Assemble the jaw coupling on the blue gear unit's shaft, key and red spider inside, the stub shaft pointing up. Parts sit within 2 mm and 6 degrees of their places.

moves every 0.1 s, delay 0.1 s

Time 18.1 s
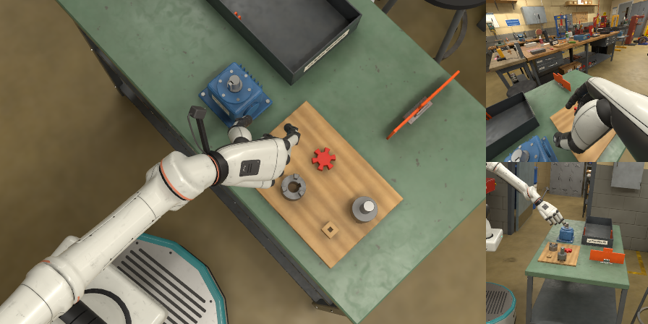C577 R510781333512575565599498484043t522522677i522611678m509562606r486557593l470556584e411688224

R513499488500487498500
R513499488500487499500
R512498488499487500500
R513497488498487500500
R514499488498486501500
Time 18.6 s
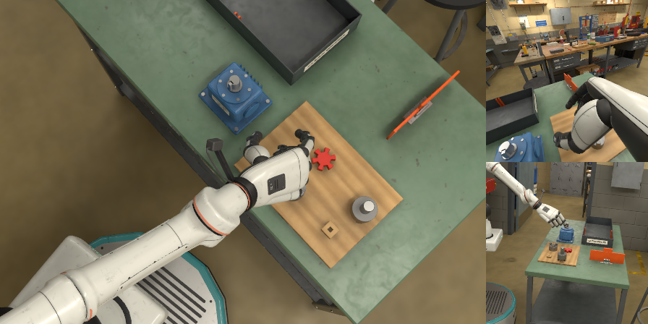C577 R516781327498575566599495509043t521522677i522611678m509562606r486557593l470556584e411688226

R514499488498486501500
R515499487497485501500
R515500487497485500500
R515501487498484500500
R515502487498483500500
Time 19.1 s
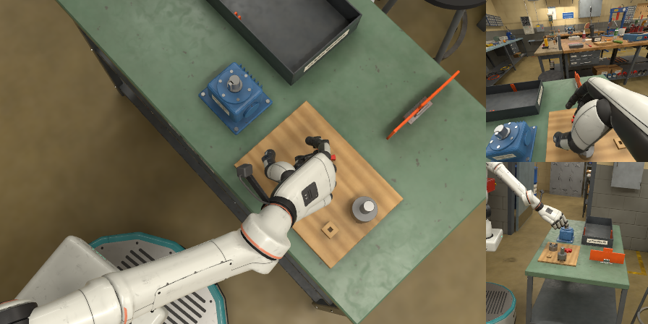C577 R523781319480579558593497536043t521522677i522611678m509562606r486557593l470556584e422688231

R516503486498482500500
R515505486499481501500
R515507486499481501500
R515509487499480500500
R514512488499478500500
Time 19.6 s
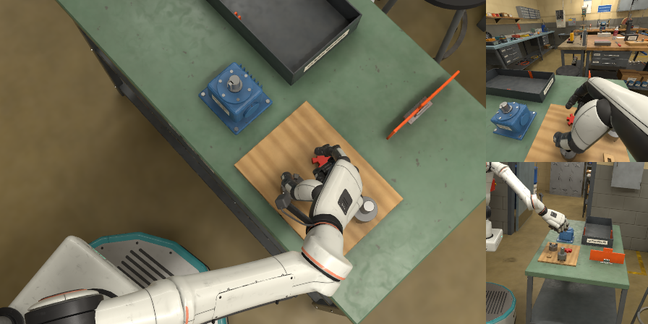C577 R530784311462581545575499566043t521522677i522611678m509562606r486557593l470556584e442693235

R512515490500478500500
R510517492500478500500
R507519494500479500500
R504522495500481501500
R501523497500487501500
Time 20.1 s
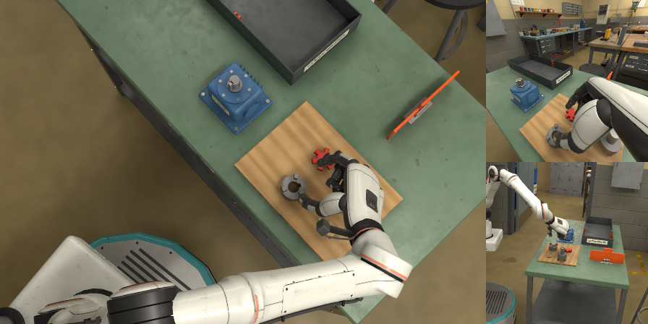C577 R536792305449582525543499590043t521522677i522611678m509562606r486557593l470556584e465705238

R499522499500493500500
R497516500
R497510500
R498504500500500500500
hold
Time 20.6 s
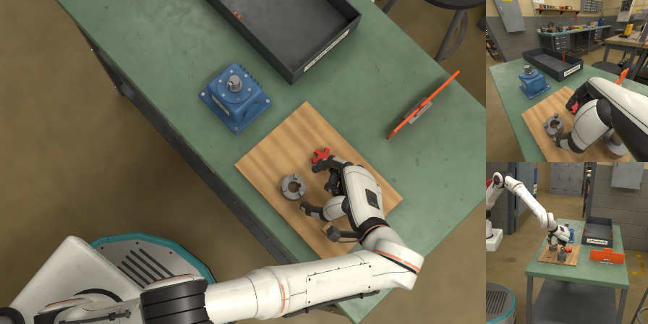C577 R536803304445582517530500595043t521522677i522611678m509562606r486557593l470556584e473712240

R499500500
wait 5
R498499500
hold
hold
hold
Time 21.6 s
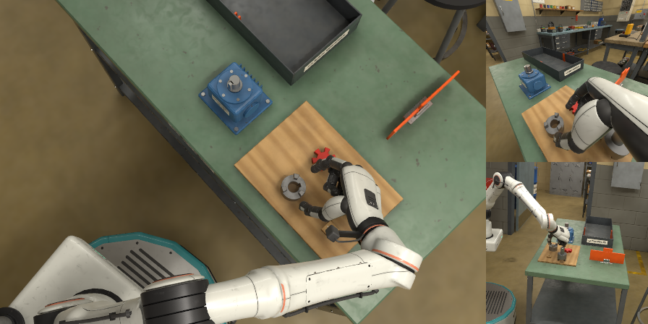C577 R536803304445582517530500595043t521522677i522611678m509562606r486557593l470556584e473712240

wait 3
R496502500
R493507501
R489512502
R487516502
R486517502
R487516502
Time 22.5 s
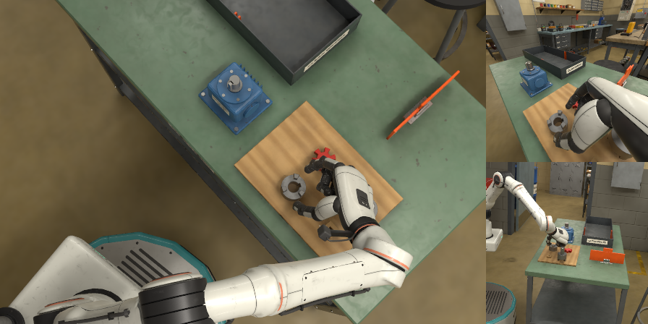C577 R532809305445582517530500595043t521522677i522611678m509562606r486557593l470556584e472711241

R490511502
R494507501
R496503500
hold
R499499500
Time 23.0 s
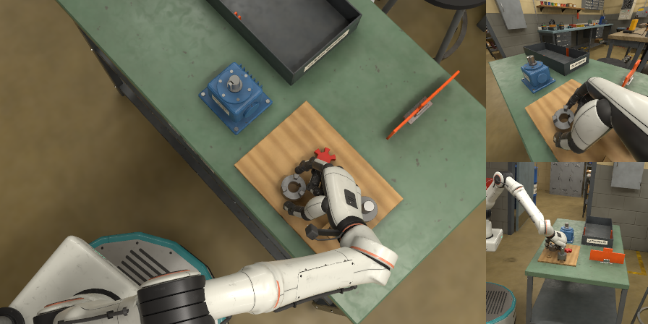C577 R528815306445582517530500595043t521522677i522611678m509562606r486557593l470556584e472711242

Rt500504500i500497500
Rt500506500i500495500
Rt500506500i500495500
Rt500505500i500495500
Rt500499500i500495500
